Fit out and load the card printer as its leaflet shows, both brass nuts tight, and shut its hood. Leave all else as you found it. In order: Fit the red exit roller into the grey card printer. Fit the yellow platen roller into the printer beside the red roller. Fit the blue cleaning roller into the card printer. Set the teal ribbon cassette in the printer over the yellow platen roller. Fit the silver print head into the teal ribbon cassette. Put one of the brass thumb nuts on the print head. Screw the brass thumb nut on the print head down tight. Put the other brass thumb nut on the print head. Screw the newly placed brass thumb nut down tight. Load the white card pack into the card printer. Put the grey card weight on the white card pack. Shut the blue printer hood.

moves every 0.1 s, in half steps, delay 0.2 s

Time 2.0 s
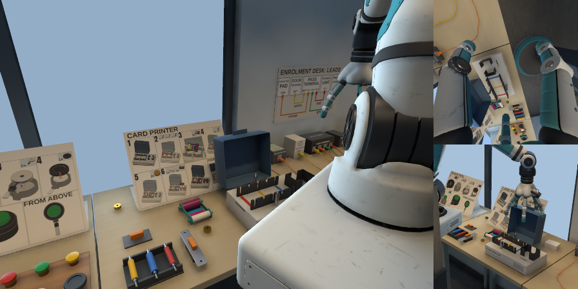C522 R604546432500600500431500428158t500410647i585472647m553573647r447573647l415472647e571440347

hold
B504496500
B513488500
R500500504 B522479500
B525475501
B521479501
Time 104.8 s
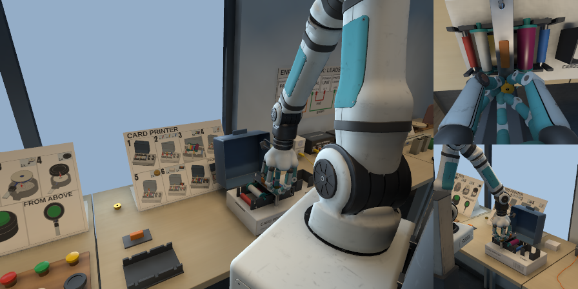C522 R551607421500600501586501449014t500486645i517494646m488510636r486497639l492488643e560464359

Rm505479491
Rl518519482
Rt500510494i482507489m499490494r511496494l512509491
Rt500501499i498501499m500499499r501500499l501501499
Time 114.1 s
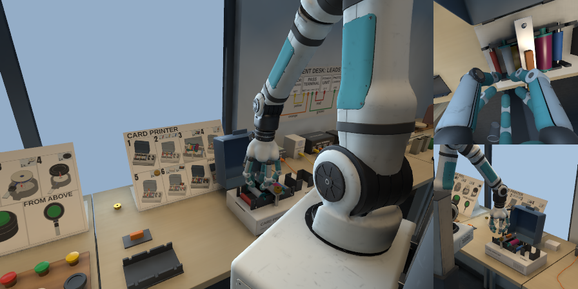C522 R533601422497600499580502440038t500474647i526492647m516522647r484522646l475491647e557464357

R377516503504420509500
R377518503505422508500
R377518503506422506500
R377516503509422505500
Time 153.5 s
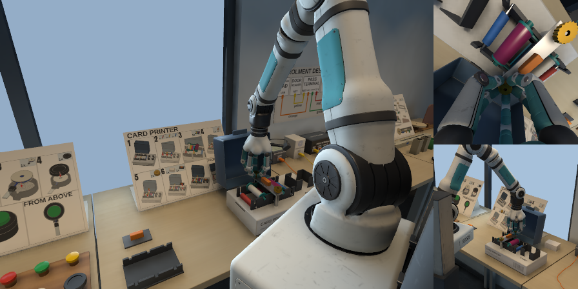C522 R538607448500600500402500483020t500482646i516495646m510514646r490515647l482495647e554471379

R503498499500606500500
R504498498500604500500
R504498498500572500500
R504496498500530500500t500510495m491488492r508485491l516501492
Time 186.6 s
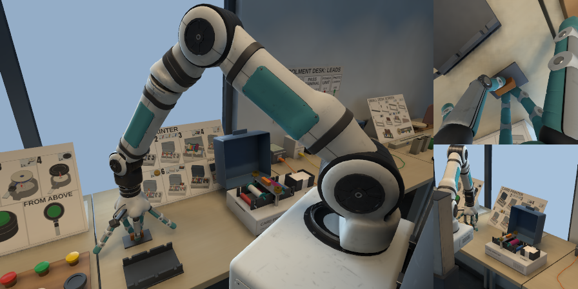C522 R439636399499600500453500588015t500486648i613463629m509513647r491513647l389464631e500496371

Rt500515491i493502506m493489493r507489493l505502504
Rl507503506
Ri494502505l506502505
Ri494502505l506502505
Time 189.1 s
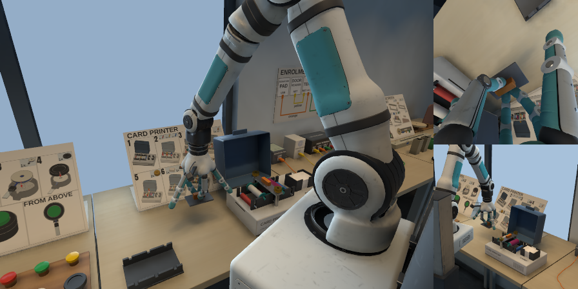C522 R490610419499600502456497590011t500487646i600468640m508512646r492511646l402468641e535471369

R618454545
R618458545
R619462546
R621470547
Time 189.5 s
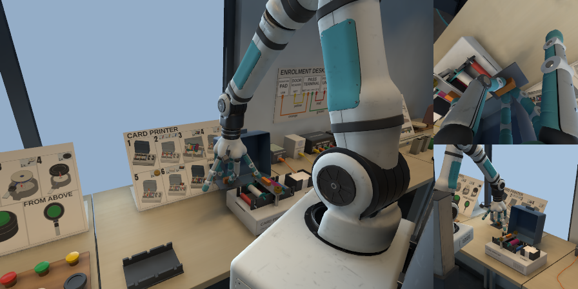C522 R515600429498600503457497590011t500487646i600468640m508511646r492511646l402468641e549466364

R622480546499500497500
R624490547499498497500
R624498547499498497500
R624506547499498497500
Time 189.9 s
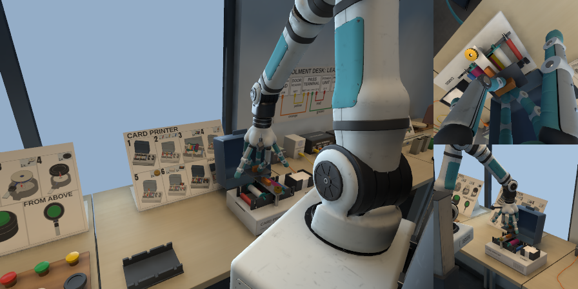C522 R540595438499600502457498590011t500487646i600468640m508511646r492511646l402468641e557465362

R624514547498496496500
R620520545
R611526541499496497500
R583530529
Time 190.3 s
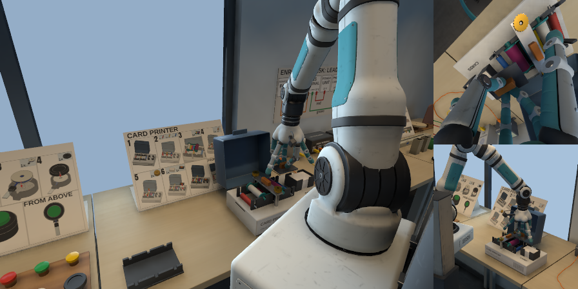C522 R566597448499600500454499589011t500487646i600468640m508511646r492511646l402468641e563467370

R554530519
R525518508t500515491m498489494
R508506502
hold
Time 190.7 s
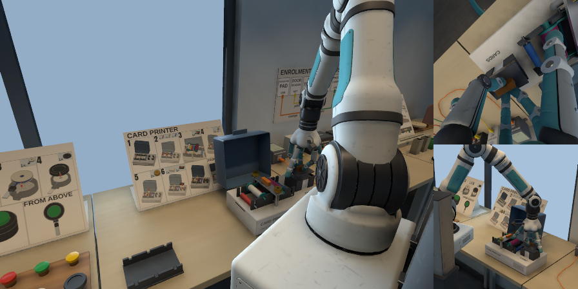C522 R582604454500600500453500588011t500487646i600468640m508511646r492511646l402468641e569471379

hold
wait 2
R498500499
R497500498m499489495r502488494
hold
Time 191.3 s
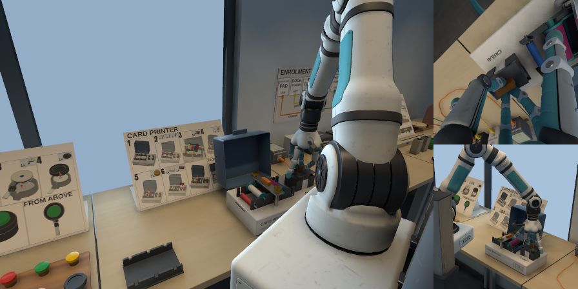C522 R582604454500600500453500588011t500487646i600468640m508511645r492511646l402468641e569472380

hold
hold
R499500502497500501500
R498504503495500501500
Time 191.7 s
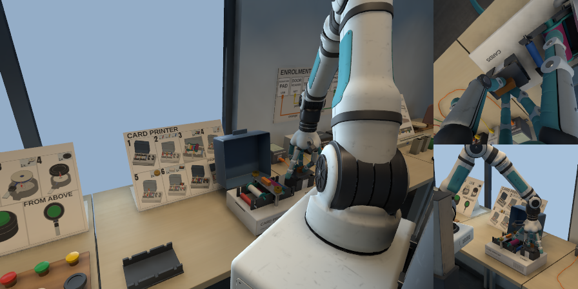C522 R582604454500600500453500588011t500487646i600468640m508511646r492511646l402468641e569472381

R498508503
R500512500
R499512497
R499512497
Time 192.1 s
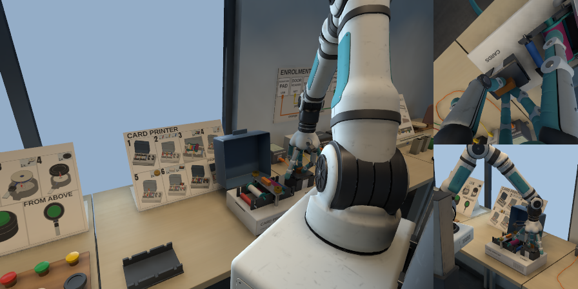C522 R581606455500600498453502588011t500487646i600468640m508511646r492511646l402468641e569473383

R501508498
R501502498
hold
hold
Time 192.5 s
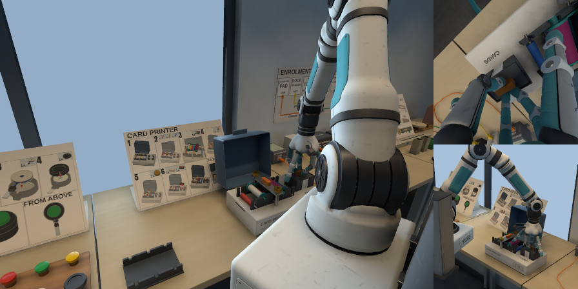C522 R581609454500600498453502588011t500487646i600468640m508511646r492511646l402468641e570474385

Rt500508495m499494497r501494497
Rt500501500m500499500r500499500l499500500
Rt500499500m500501500r500501500
Rm501501500r499501500
Rt500500499
Rt500499499m501501499r499501499l501500501
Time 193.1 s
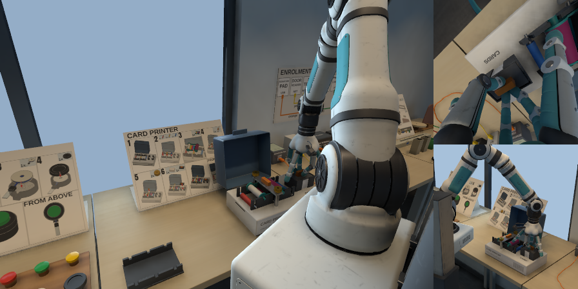C522 R581609454500600498453502588014t500485647i600468640m508512646r492512646l402468641e570474385

Rt500496500m503503500r497503500
Rt500496500l501500501
Ri504499497l496499497
Ri507498495l491497493
R499488497t500499500i510497492m501501500r499501500l492498494
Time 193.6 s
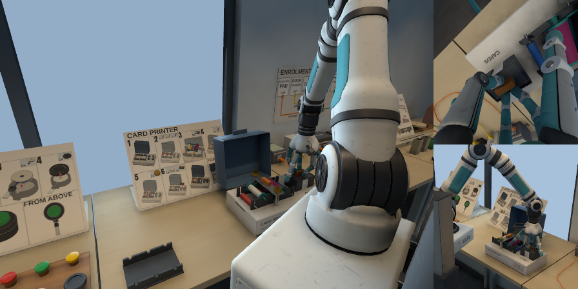C522 R581609454500600498453502588021t500481646i600468640m511515646r489515646l402468641e570474385

R500470500i507498494l488496490
R500466500i506498495
R501480498i504498496
Ri503499497m500501501r500501501l494498494
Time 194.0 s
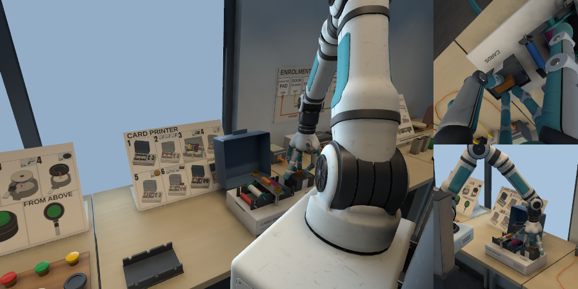C522 R581606455500600498453502588024t500479646i608465634m512516646r488516646l396466637e569473383

Rl496499496
hold
Rt500496501i500500501m502503501r498503501l498499498
Rt500480506i493502506m512516505r488516505l504501503
Rt500460506i483505512m526536505r474536505l513504509
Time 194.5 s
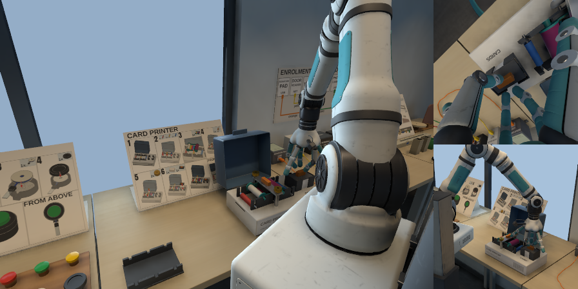C522 R581603454500600498453502588026t500479646i612464630m512517647r488517647l391464632e569472381

Rt500450502i478507515m534547500r465547500l520507512
Rt500455496i482506510m530540495r470540495l517506509
Rt500470494i491503503l509503503
Rt500483495i499501499m508510496l500500499
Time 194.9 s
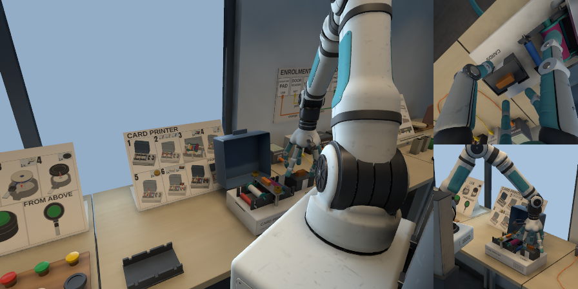C522 R581603454500600498453502588104t500441653i595469643m535549653r465549653l406469644e569472381

Ri501500498l499500498
hold
hold
R498484499t500501500
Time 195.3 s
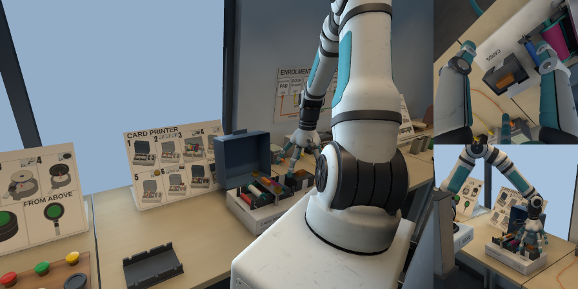C522 R581603454500600498453502588158t500410647i585472647m553572647r447572647l415472648e569472381

R498466499500498500500t500503500i498500499m499499499r501499499l501500499
R494452499500496500500t500506501i495502500m497496500r503496500l504501500
R487444499502492501500t500509500i492502500m495494500r505494500l507502500
R475438503502486501500t500510500i491503500m494492500r506492500l509503500
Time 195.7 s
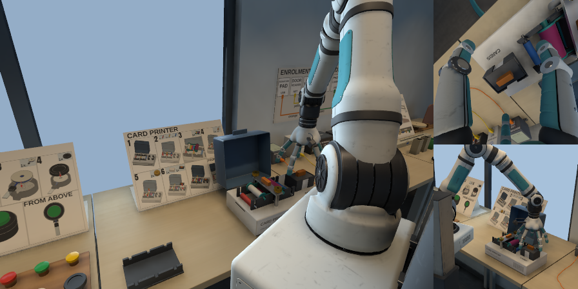C522 R581600455500600498453502588158t500410647i585472647m553572647r447572647l415473647e569471380

R465434504503480502500t500509499i490503499m494492499r506492499l510503499
R456434506502476504500t500507499i490503499m494492499r506492499l510503499
R454438507502476504500t500506500i490503500m494492500r506492500l509503500
R451442512501476503500t500506500i490503500m494491500r506492500l509503500
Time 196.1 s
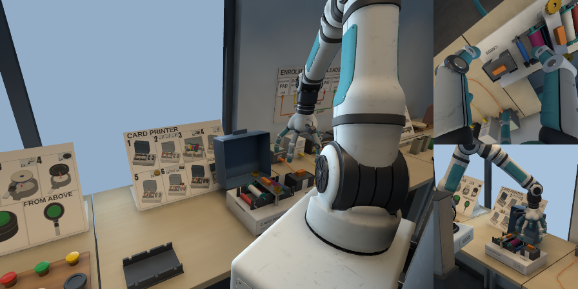C522 R576588455499600500444500583139t500422647i574476647m545563647r454563647l426476647e566468372

R447444515502474501500t500507500i490504500m493491500r507491500l510503500
R442450519502474501500t500507500i490504500m493491500r507491500l511504500
R439458524502478501500t500508500i489504500m493491500r507491500l511504500
R436468529499480502500t500508500i489503500m493491500r507491500l511504500
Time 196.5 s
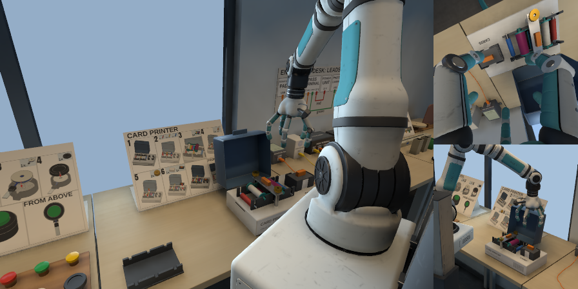C522 R565575458498600501430498571117t500430647i561480646m538552646r462553647l438480647e563466367

R434478532497480501500t500509500i489503500m493490500r507490500l511503500
R435484538498482499500t500509500i489504500m493490500r507490500l511503500
R436488541498486499500t500509500i489504500m493490500r507490500l511504500
R436492543497488498500t500509500i489504500m493491500r507490500l512504500
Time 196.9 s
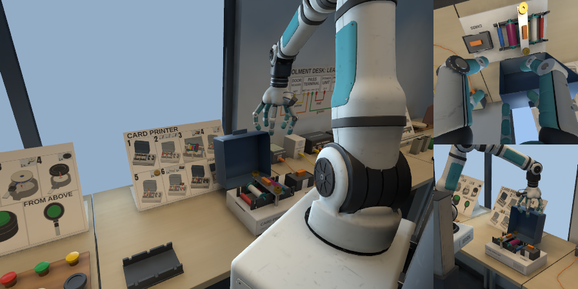C522 R552568464497600500419498559092t500441647i549484646m530541646r470542647l451484647e560467370

R439492547497490498500t500510500i489503500m493491500r507491500l512504500
R442494549498492496500t500511500i489503500m493491500r507491500l511504500
R442496549498492496500t500511500i489504500m494490500r507491500l511504500
R442504549497492498500t500511500i495502500m497496500r503495500l506502500
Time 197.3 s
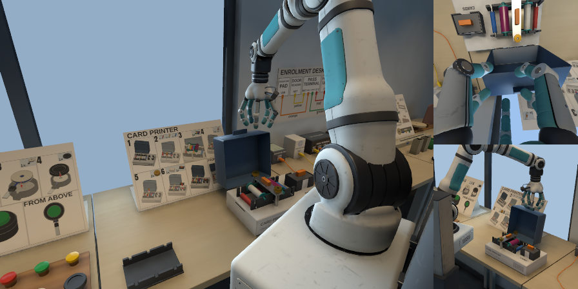C522 R538566474500600497414501551065t500452647i536489647m521530647r479530647l464488647e555472380

R443514548497494498500t500511500i495502500m497496500r503496500l505501500
R446530540497496498500t500511500
R451542531498496499500t500502499i495501498m497496498r503495498l505501498
R463550519498496499500t500505497i489503495m493490495r506491495l511504495
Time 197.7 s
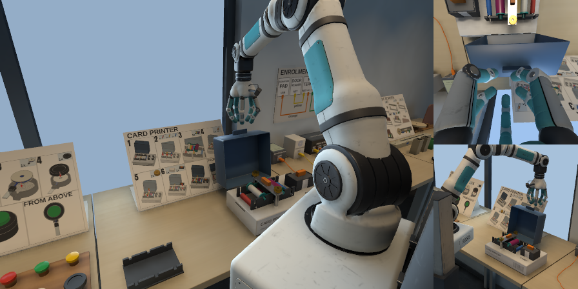C522 R525567485503600494412505546043t500467647i527491647m516523647r484522647l474492647e549480393

R477550512t500503500i500500501m501500500r499500500l500501500
R488544504500498500500t500503499i498501499m499498499r501498499l502501499
R493534500t500507497i492503496m496494496r505493496l508502496
R499520497t500499501i503499501m502503501r498503501l497498501
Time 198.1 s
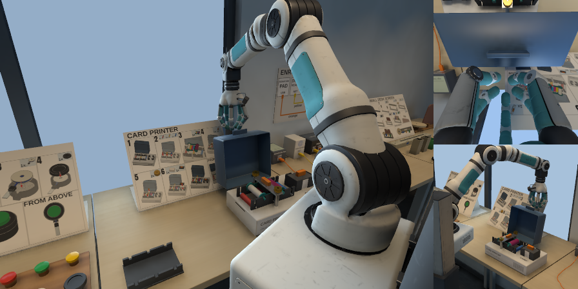C522 R517577490504600492411507544028t500474645i519494644m512516644r488516644l481494644e544488401

Rt500498501i502499501m501502501r499502501l498499501
Rt500502500i498501500m499498500r501499500l502501500
Rt500508497i489503495m493491495r507491495l510504495
Rt500507497i491503495m494492495r506492495
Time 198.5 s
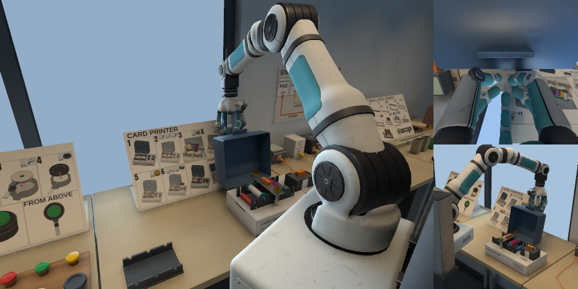C522 R516583490504600492410507543029t500475645i520494645m513517644r488517645l480493645e543489402

Rt500496503i509497504m505507504r495507504l491497504
Rt500493504
Ri511497505r493509505
hold
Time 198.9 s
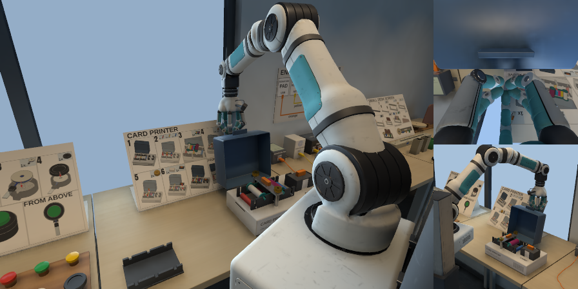C522 R516582490504600492410507544016t500480644i513495642m508511642r492511642l487496642e543489402

hold
R506498490
R510498480
R518488466
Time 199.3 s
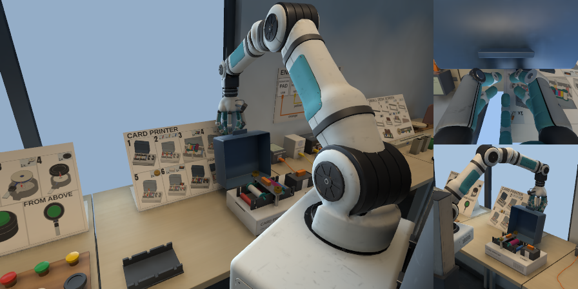C522 R516582490504600492410507544034t500474647i524493647m515520647r485520647l476492647e543489402

R525480454i503496501
R532474440502500501500i505494502
R538472429i506493502
R545474417503500502500
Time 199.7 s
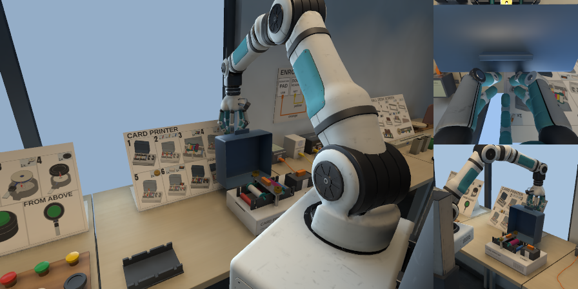C522 R519580485504600492410507544035t500474647i520497645m515520647r485520647l476492647e545484397

R548478412i505495502
R547486411502500501500
R546496413503498499500
R544506415i502499501
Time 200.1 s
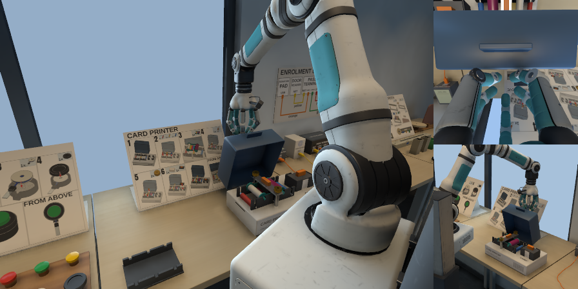C522 R528575468502600495410505544035t500474647i525491647m515520647r485520647l476492647e551472381

R545514417502500501500i501500501
R542522423i500501500
R539528428502500501500
R537534436i498502499
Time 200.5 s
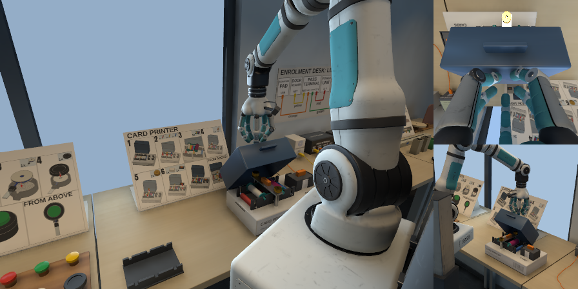C522 R537576450502600497410503544035t500474647i527489648m515520647r485520647l476492647e557466365

R532538442502500501500
R528542449
R526544453
R522544460502500501500
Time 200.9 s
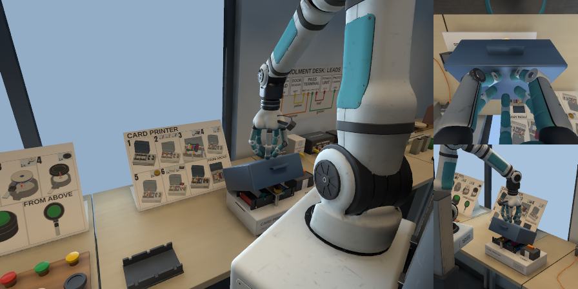C522 R545583436501600498410502544035t500474647i525491647m515520647r485520647l476492647e560463355

R519544465
R515540472
R513536478
R510528483
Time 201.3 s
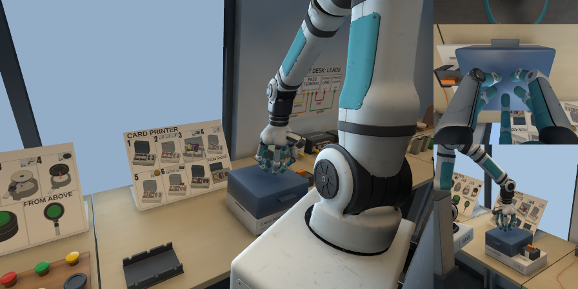C522 R549593428500600499410501544035t500474647i525492647m515520647r485520647l476492647e561463352

R507520488502500501500
R504510493
hold
hold
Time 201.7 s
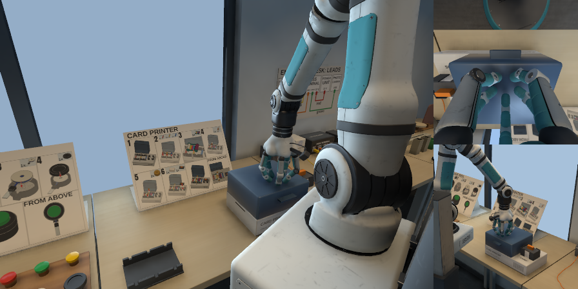C522 R551599424500600500410500544035t500474647i525492647m515520647r485520647l476492647e561463354

hold
hold
R500500500
R501500503
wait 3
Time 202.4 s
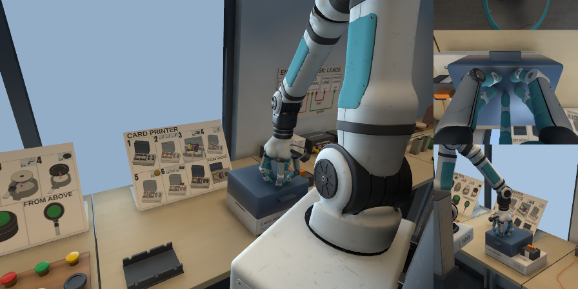C522 R551600424500600500410500544035t500474647i525492647m515520647r485520647l476492647e561463354

R500484500t500497500i502500500m502503500r498503500l497499500
R499464502t500494500i506498500m504506500r496506500l494498500
R496446507t500491500i509497500m506508500r495508500l491497500
R494438513t500490500i510497500m507509500r494509500l489497500
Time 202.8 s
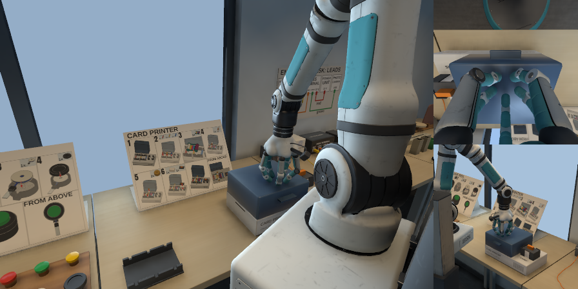C522 R551597424500600500410500544038t500473647i526492647m516521647r484522647l474492647e561463353

R491432518t500489500i511497500m507509500r493509500l489496500
R489428522t500489500i511497500m507509500r493509500l489496500
R489426522
R490430520l496499500
